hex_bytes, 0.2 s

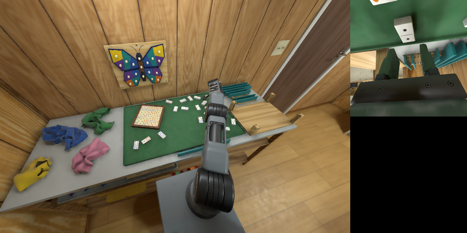R 361 624 741, 48 87 15, -31 1 95, 42. Base. Camera 689, 0 75 67, 100 0 0

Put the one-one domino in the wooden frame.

80B80B81A7F28008068E8800800800
